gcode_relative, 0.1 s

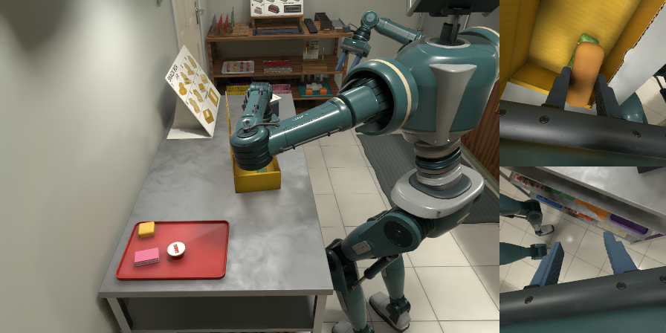R 505 -193 1019, -3 56 -83, 100 3 -2, 55. L 354 333 907, -1 -1 -100, -27 -96 1, 32. Base. Camera -419 884 1533, 68 -44 -58, -56 -83 -4

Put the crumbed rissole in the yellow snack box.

T2 G91 G1 X21.2 Y-11.3 Z-0.8 A0.0 B0.1 C-3.3 S30.5
